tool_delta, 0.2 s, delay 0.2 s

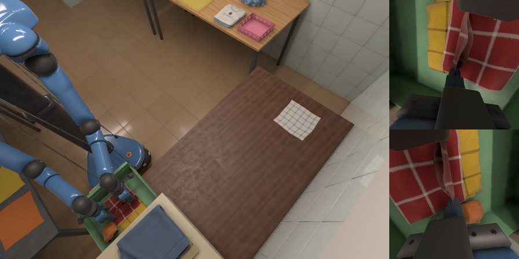R -556 1166 25, 26 94 -22, 66 -34 -67, 2. L -459 1166 121, 21 94 -27, -66 34 67, 2. Base. Camera 1232, -8 90 42, 100 8 0

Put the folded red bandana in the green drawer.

R500507500500500500522 L499493500500500500522 B500500500
